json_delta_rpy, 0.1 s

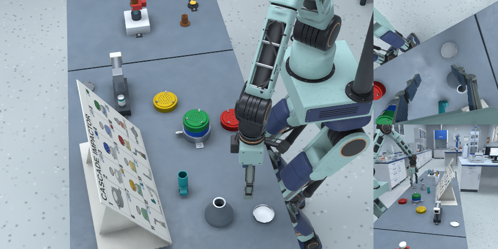R 300 335 883, 0 -1 -100, 20 98 -1, 93. Base. Camera 552 1170 2068, -7 -66 -74, -99 15 -3

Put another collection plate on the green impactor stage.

{"arm": {"position": {"x": -8.0, "y": 19.9, "z": -6.6}, "rotation": {"roll": 0.1, "pitch": 0.0, "yaw": 2.8}}}
